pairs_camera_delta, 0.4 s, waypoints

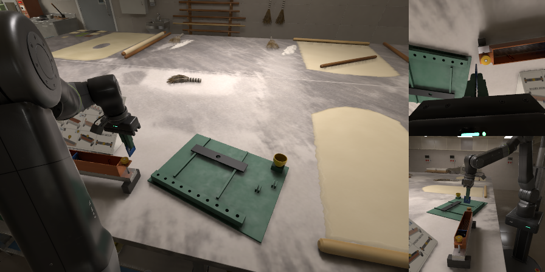R -271 31 726, 3 73 68, -97 -15 20, 3. Base. Camera 677, 0 -79 -61

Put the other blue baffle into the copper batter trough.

position x=-118 y=+13 z=+16 rotation rx=+1.0 ry=-2.5 rz=-1.9 grip=-3 | base forward=+0 left=+0 turn_left=+0.0
